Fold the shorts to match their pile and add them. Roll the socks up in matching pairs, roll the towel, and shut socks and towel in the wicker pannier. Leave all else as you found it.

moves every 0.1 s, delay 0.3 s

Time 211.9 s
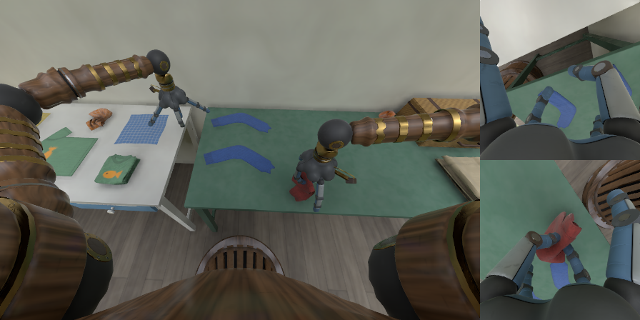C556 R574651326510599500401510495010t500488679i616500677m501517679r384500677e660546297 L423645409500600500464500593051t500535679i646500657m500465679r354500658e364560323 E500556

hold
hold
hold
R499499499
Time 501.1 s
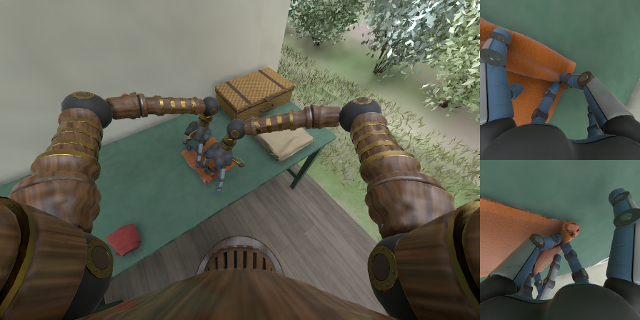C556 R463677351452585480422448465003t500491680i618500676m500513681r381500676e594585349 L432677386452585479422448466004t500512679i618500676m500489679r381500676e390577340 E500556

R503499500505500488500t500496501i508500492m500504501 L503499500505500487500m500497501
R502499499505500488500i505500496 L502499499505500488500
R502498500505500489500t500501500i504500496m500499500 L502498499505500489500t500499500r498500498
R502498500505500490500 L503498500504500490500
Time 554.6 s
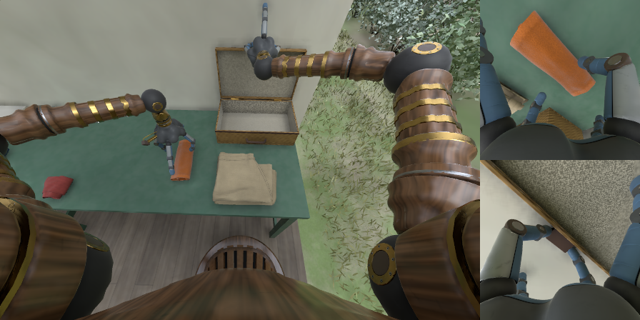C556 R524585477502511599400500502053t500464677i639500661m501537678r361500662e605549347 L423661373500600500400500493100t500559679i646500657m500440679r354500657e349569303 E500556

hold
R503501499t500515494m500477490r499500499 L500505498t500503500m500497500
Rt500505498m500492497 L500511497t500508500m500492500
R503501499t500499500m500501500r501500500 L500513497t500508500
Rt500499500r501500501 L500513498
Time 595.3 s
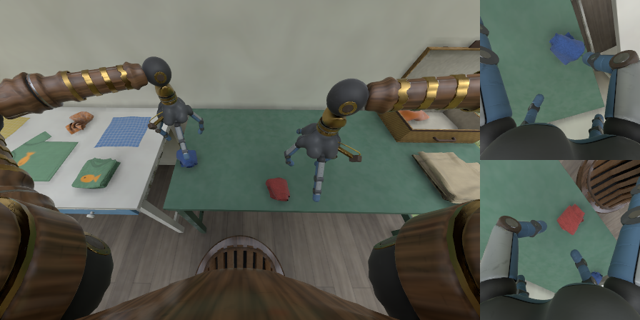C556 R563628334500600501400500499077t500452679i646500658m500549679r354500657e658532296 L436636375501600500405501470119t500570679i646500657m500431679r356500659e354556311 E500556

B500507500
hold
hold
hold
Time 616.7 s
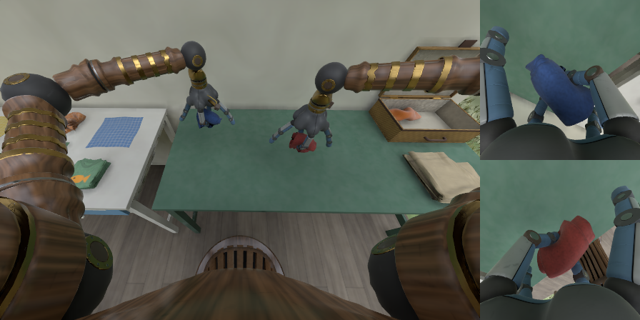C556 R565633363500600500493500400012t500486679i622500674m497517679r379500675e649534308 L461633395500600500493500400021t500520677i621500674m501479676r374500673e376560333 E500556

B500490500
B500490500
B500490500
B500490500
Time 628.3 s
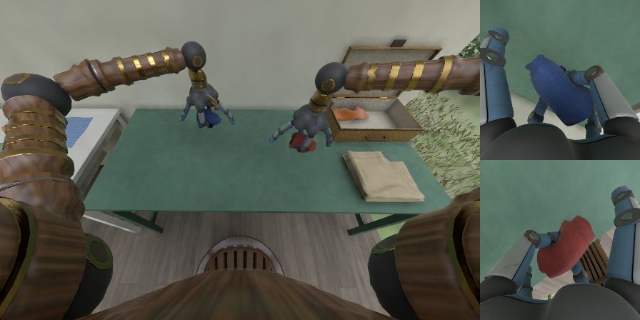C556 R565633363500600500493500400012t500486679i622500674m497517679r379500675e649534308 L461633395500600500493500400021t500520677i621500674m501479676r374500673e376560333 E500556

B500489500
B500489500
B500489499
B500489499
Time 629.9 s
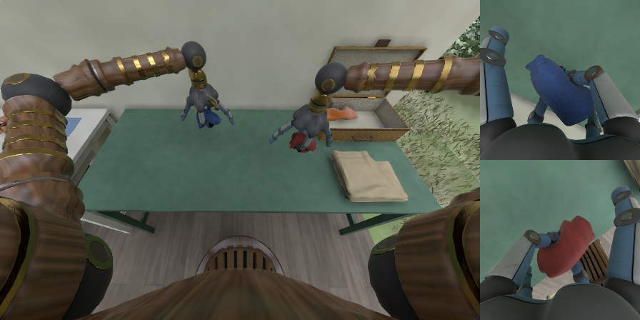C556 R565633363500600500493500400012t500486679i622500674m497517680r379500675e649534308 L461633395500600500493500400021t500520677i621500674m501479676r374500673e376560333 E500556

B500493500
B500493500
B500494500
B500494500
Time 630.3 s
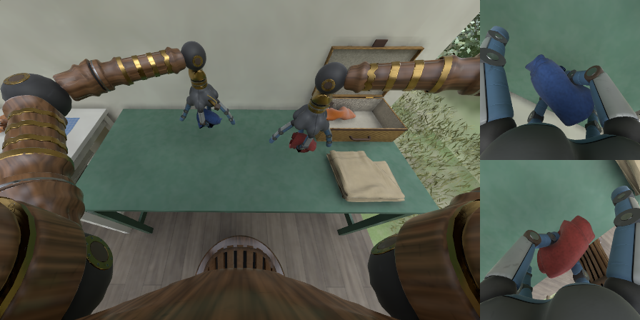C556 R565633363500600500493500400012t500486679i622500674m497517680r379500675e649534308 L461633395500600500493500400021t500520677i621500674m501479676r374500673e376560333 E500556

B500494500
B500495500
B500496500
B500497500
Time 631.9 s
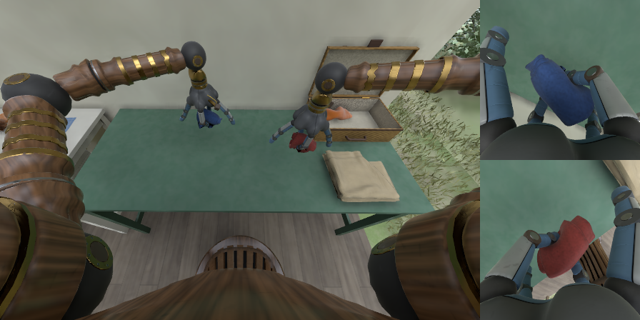C556 R565633363500600500493500400012t500486679i622500674m497517680r379500675e650534308 L461633395500600500493500400021t500520677i621500674m501479676r374500673e377560333 E500556

B500493500
B500493500
B500492500
B500491500
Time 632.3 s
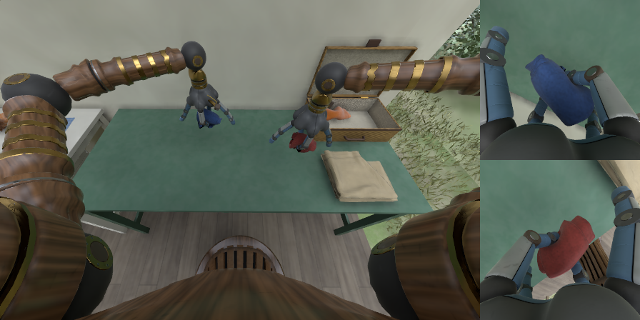C556 R565633363500600500493500400012t500486679i622500674m497517680r379500675e650534308 L461633395500600500493500400021t500520677i621500674m501479676r374500673e376560333 E500556

B500491500
B500491500
B500490499
B500489500
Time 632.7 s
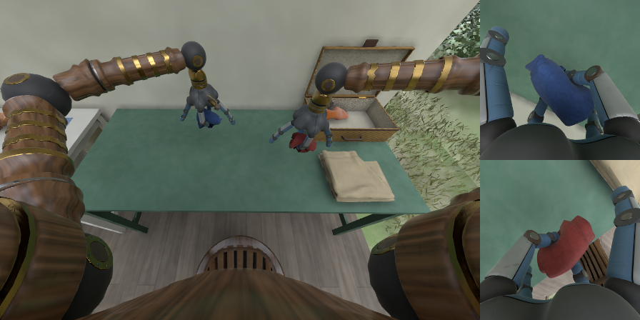C556 R565633363500600500493500400012t500486679i622500674m497517680r379500675e650534309 L461633395500600500493500400021t500520677i621500674m501479676r374500673e377560333 E500556

B500489500
B500490500
B500490499
B500489500
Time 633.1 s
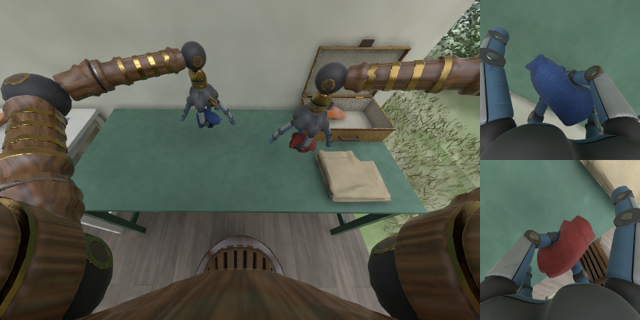C556 R565633363500600500493500400012t500486679i622500674m497517680r379500675e649534308 L461633395500600500493500400021t500520677i621500674m501479676r374500673e376560333 E500556

B500489500
B500489500
B501490500
B501490500
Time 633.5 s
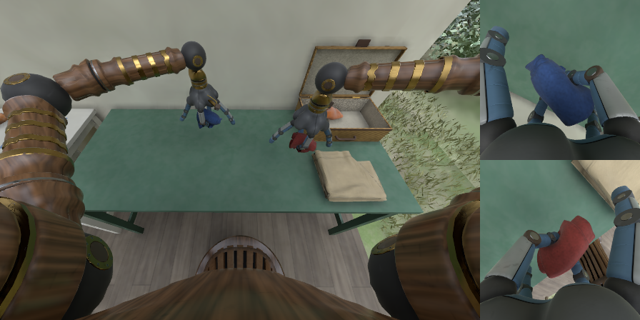C556 R565633363500600500493500400012t500486679i622500674m497517680r379500675e649534308 L461633395500600500493500400021t500520677i621500674m501479676r374500673e376560333 E500556

B500491500
B499491500
B500491500
B500492500
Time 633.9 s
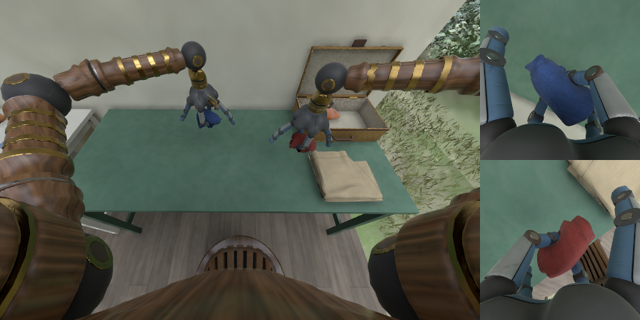C556 R565633363500600500493500400012t500486679i622500674m497517680r379500675e649534308 L461633395500600500493500400021t500520677i621500674m501479676r374500673e376560333 E500556

B500493500
B500494500
B500494500
B500495500
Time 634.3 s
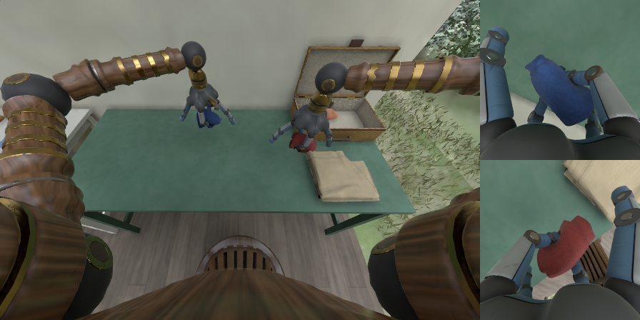C556 R565633363500600500493500400012t500486679i622500674m497517680r379500675e650534309 L461633395500600500493500400021t500520677i621500674m501479676r374500673e376560333 E500556

B500496500
B500497500
B500497500
hold
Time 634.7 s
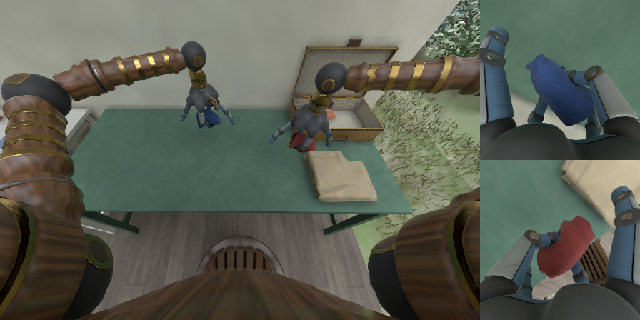C556 R565633363500600500493500400012t500486679i622500674m497517680r379500675e649534308 L461633395500600500493500400021t500520677i621500674m501479676r374500673e376560333 E500556

hold
hold
B500499500
hold
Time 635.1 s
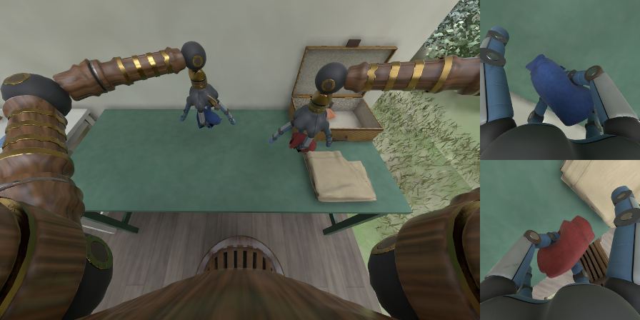C556 R565633363500600500493500400012t500486679i622500674m497517680r379500675e650534308 L461633395500600500493500400021t500520677i621500674m501479676r374500673e376560333 E500556

B500498500
B500497500
B500496500
B500495500
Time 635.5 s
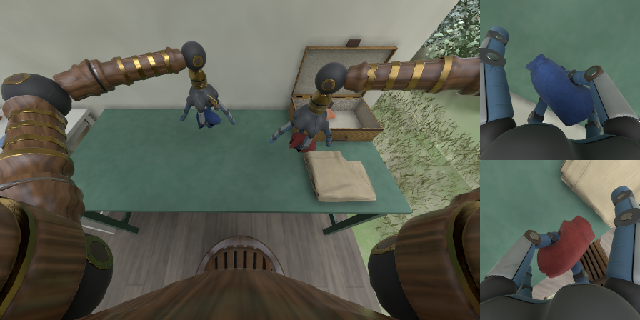C556 R565633363500600500493500400012t500486679i622500674m497517680r379500675e650534308 L461633395500600500493500400021t500520677i621500674m501479676r374500673e377560333 E500556

B500495500
B500494500
B500494500
B500494500
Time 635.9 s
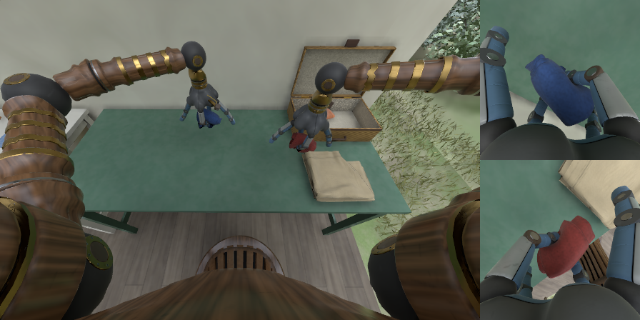C556 R565633363500600500493500400012t500486679i622500674m497517680r379500675e650534308 L461633395500600500493500400021t500520677i621500674m501479676r374500673e376560333 E500556

B500493500
B500492500
B500492500
B500492499
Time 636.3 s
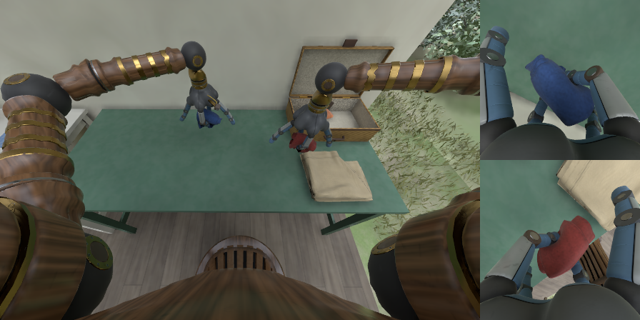C556 R565633363500600500493500400012t500486679i622500674m497517680r379500675e649534309 L461633395500600500493500400021t500520677i621500674m501479676r374500673e376560333 E500556

B500491499
B500491500
B500490501
B500490500
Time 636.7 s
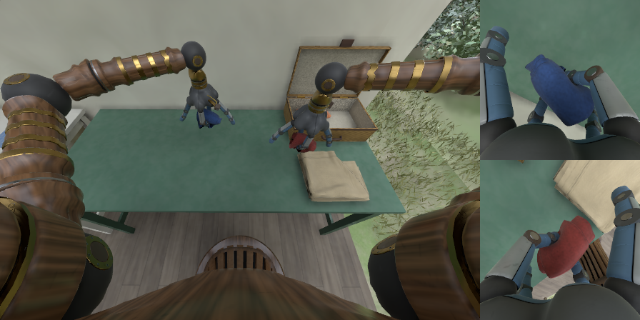C556 R565633363500600500493500400012t500486679i622500674m497517680r379500675e649534309 L461633395500600500493500400021t500520677i621500674m501479676r374500673e376560333 E500556

B500490500
B500490500
B500489500
B500489500
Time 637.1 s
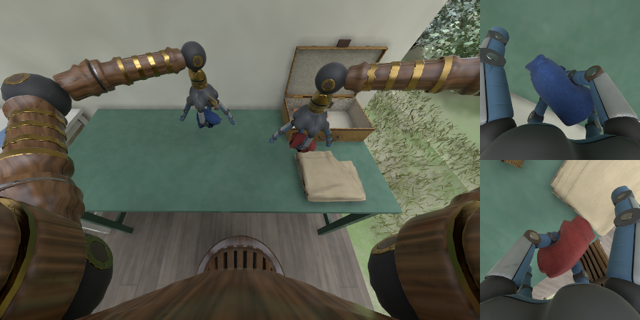C556 R565633363500600500493500400012t500486679i622500674m497517680r379500675e649534309 L461633395500600500493500400021t500520677i621500674m501479676r374500673e376560333 E500556

B500489500
B500489500
B500489499
B500489500
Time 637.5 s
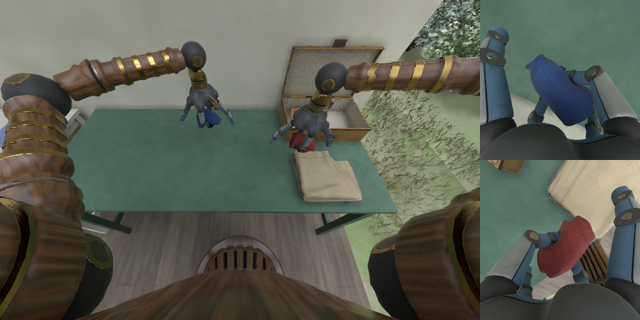C556 R565633363500600500493500400012t500486679i622500674m497517680r379500675e650534308 L461633395500600500493500400021t500520677i621500674m501479676r374500673e377560333 E500556

B500489500
B500489500
B500489500
B500490500
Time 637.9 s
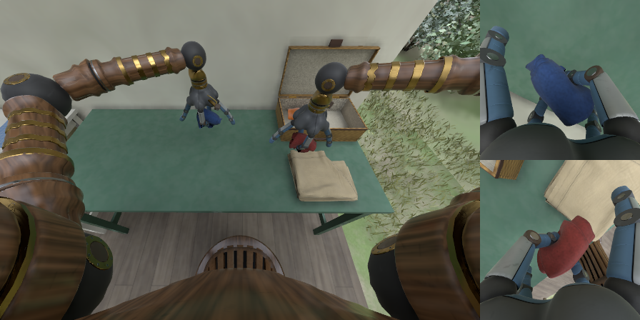C556 R565633363500600500493500400012t500486679i622500674m497517680r379500675e650534308 L461633395500600500493500400021t500520677i621500674m501479676r374500673e377560333 E500556

B500490500
B500490500
B500490500
B500490500
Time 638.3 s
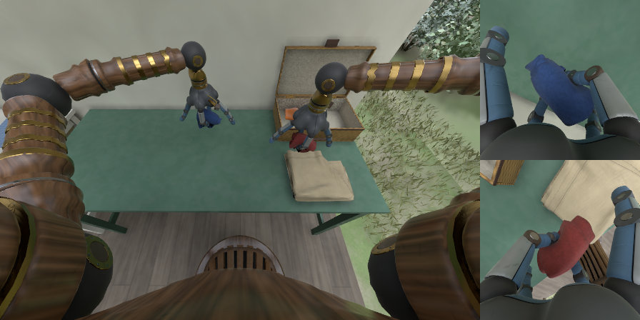C556 R565633363500600500493500400012t500486679i622500674m497517680r379500675e649534309 L461633395500600500493500400021t500520677i621500674m501479676r374500673e376560333 E500556

B500491500
B500491500
B500492499
B500492500
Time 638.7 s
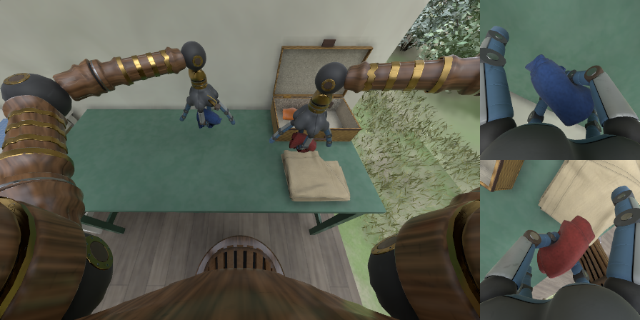C556 R565633363500600500493500400012t500486679i622500674m497517680r379500675e649534308 L461633395500600500493500400021t500520677i621500674m501479676r374500673e376560333 E500556

B500493500
B500493500
B500493500
B500494500
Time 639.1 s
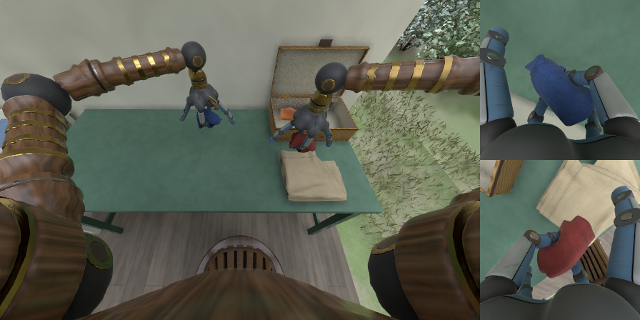C556 R565633363500600500493500400012t500486679i622500674m497517680r379500675e649534308 L461633395500600500493500400021t500520677i621500674m501479676r374500673e376560333 E500556

B500495500
B500495500
B500495500
B500496500
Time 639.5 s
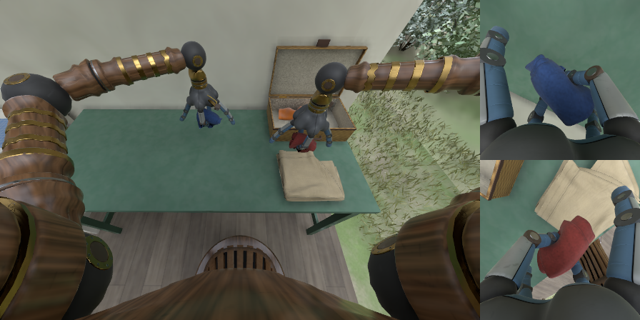C556 R565633363500600500493500400012t500486679i622500674m497517680r379500675e650534308 L461633395500600500493500400021t500520677i621500674m501479676r374500673e376560333 E500556

hold
B500498500
hold
hold
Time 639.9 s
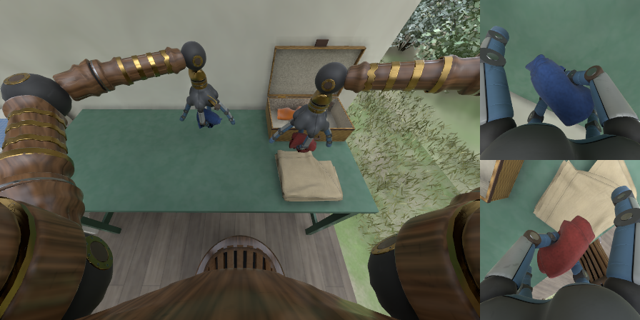C556 R565633363500600500493500400012t500486679i622500674m497517680r379500675e649534308 L461633395500600500493500400021t500520677i621500674m501479676r374500673e376560333 E500556

hold
B500499500
B500498500
B500497500
B500497500
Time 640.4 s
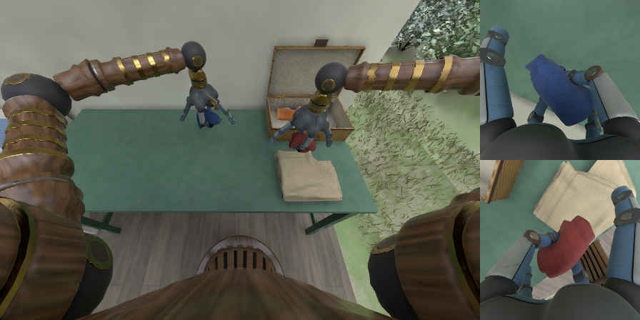C556 R565633363500600500493500400012t500486679i622500674m497517680r379500675e650534308 L461633395500600500493500400021t500520677i621500674m501479676r374500673e376560333 E500556

B500496500
B500495500
B500494500
B500493500
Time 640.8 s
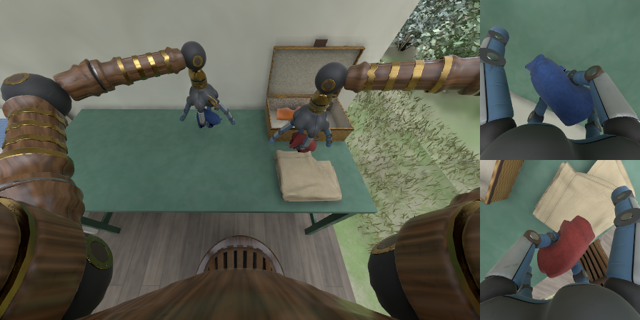C556 R565633363500600500493500400012t500486679i622500674m497517680r379500675e650534309 L461633395500600500493500400021t500520677i621500674m501479676r374500673e377560333 E500556

B500492500
B500492500
B500492500
B500491500
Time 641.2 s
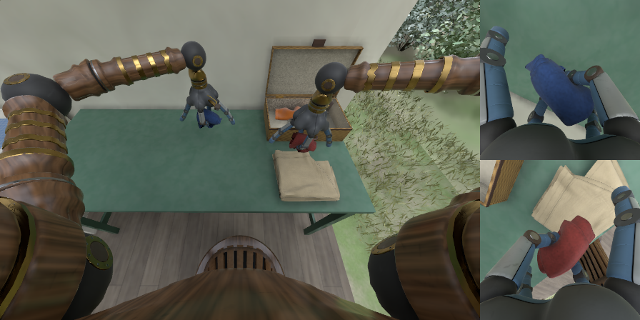C556 R565633363500600500493500400012t500486679i622500674m497517680r379500675e650534308 L461633395500600500493500400021t500520677i621500674m501479676r374500673e377560333 E500556

B500490500
B500490500
B500490499
B500490499
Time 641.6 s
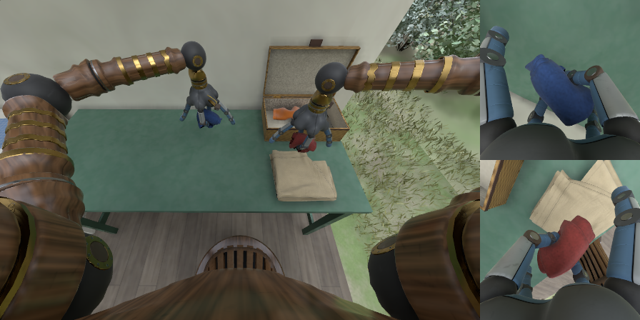C556 R565633363500600500493500400012t500486679i622500674m497517680r379500675e650534308 L461633395500600500493500400021t500520677i621500674m501479676r374500673e377560333 E500556

B500489500
B500489500
B500489500
B500489500
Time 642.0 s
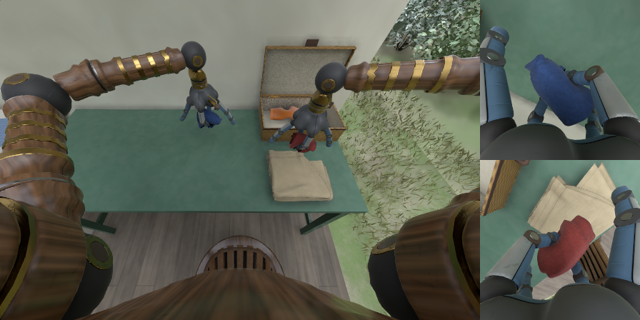C556 R565633363500600500493500400012t500486679i622500674m497517680r379500675e650534308 L461633395500600500493500400021t500520677i621500674m501479676r374500673e376560333 E500556

B500489500
B500490500
B500491500
B500491500
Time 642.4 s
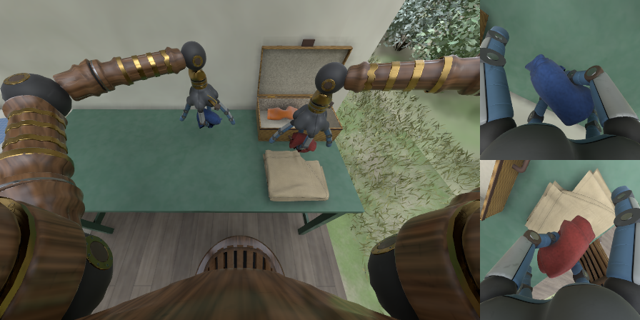C556 R565633363500600500493500400012t500486679i622500674m497517680r379500675e650534308 L461633395500600500493500400021t500520677i621500674m501479676r374500673e377560333 E500556

B500491500
B500491500
B500492500
B500492500
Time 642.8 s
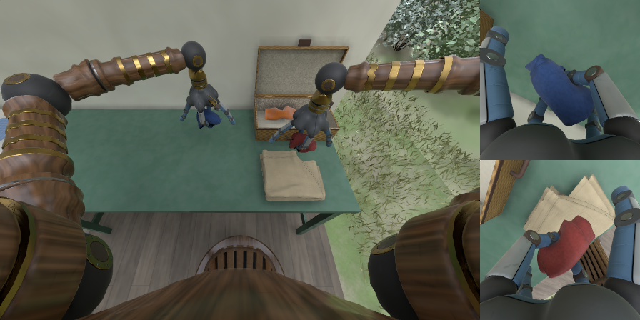C556 R565633363500600500493500400012t500486679i622500674m497517680r379500675e650534308 L461633395500600500493500400021t500520677i621500674m501479676r374500673e377560333 E500556

B501493500
B501494500
B500495500
B499496500
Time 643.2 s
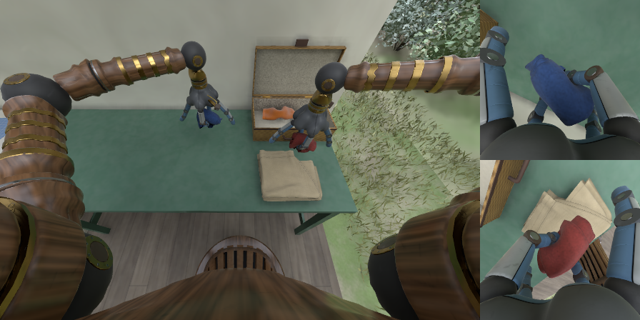C556 R565633363500600500493500400012t500486679i622500674m497517680r379500675e650534308 L461633395500600500493500400021t500520677i621500674m501479676r374500673e376560333 E500556

R499499498 B500497500
B500497500
hold
hold
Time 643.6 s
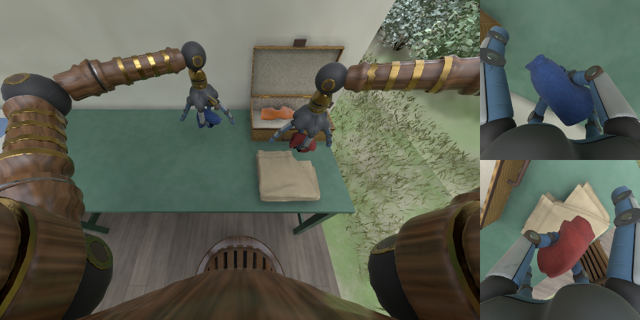C556 R565633363500600500493500400012t500486679i622500674m497517680r379500675e650534308 L461633395500600500493500400021t500520677i621500674m501479676r374500673e376560333 E500556

hold
B500499500
hold
B500498500
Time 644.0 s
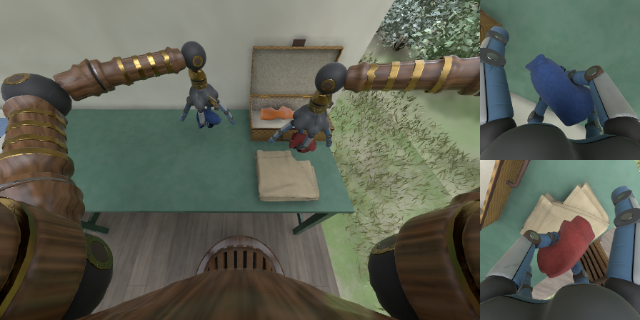C556 R565633363500600500493500400012t500486679i622500674m497517680r379500675e650534309 L461633395500600500493500400021t500520677i621500674m501479676r374500673e376560333 E500556

B500497500
B500496500
B500496500
B500495500
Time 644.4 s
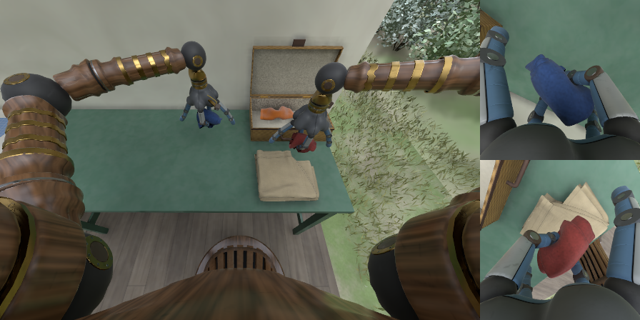C556 R565633363500600500493500400012t500486679i622500674m497517680r379500675e650534309 L461633395500600500493500400021t500520677i621500674m501479676r374500673e377560333 E500556

B500494500
B500494500
B500494500
B500493500
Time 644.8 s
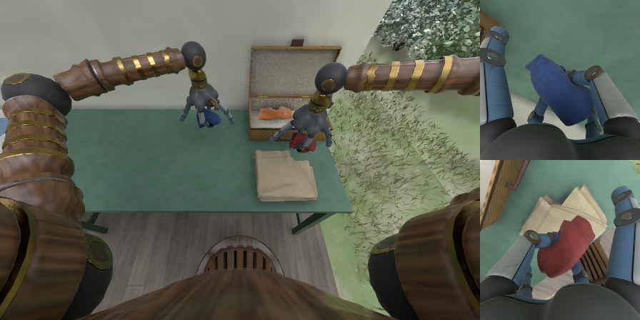C556 R565633363500600500493500400012t500486679i622500674m497517680r379500675e650534309 L461633395500600500493500400021t500520677i621500674m501479676r374500673e377560333 E500556

B500492500
B500492500
B500492499
B500491499
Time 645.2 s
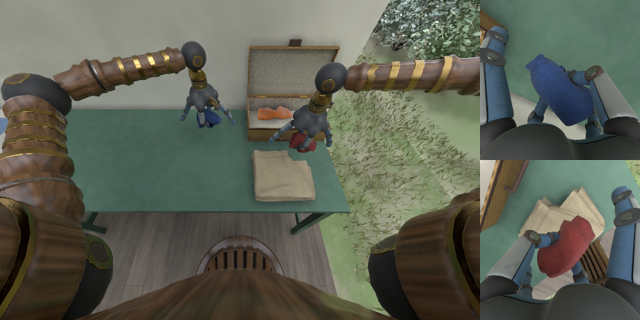C556 R565633363500600500493500400012t500486679i622500674m497517680r379500675e650534309 L461633395500600500493500400021t500520677i621500674m501479676r374500673e377560333 E500556

B500491500
B500490501
B500490500
B500490500
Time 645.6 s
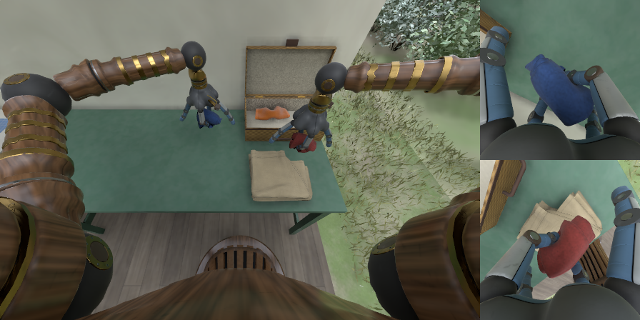C556 R565633363500600500493500400012t500486679i622500674m497517680r379500675e650534309 L461633395500600500493500400021t500520677i621500674m501479676r374500673e377560333 E500556

B500490500
B500489500
B500489500
B500489500
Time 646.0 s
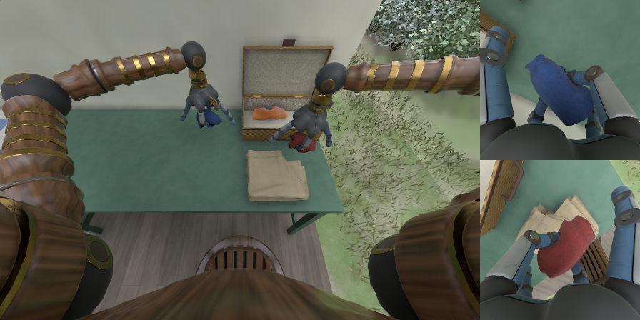C556 R565633363500600500493500400012t500486679i622500674m497517680r379500675e650534309 L461633395500600500493500400021t500520677i621500674m501479676r374500673e376560333 E500556

B500489499
B500489499
B500489500
B500489501
